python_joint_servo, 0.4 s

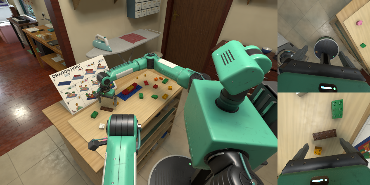R joints 84 50 -88 93 86 -88 -36, 627 -302 61, 0 0 -100, 98 -18 -1, 110. L joints 101 48 -76 128 -70 103 -91, 412 177 253, 0 0 -100, 10 -99 0, 110. Torso joints 556. Base. Camera 354 414 792, 6 -76 -65, -99 -10 3
right.servo_j([1.469, 0.868, -1.539, 1.627, 1.504, -1.528, -0.632])
right.gripper.move(0.110)
left.servo_j([1.765, 0.830, -1.327, 2.232, -1.224, 1.789, -1.584])
left.gripper.move(0.110)
torso.move(0.556)
base.move(0.000, 0.000, 0.000)

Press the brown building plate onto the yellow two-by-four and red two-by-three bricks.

right.servo_j([1.438, 0.824, -1.545, 1.592, 1.479, -1.499, -0.648])
left.servo_j([1.765, 0.831, -1.326, 2.233, -1.224, 1.789, -1.584])
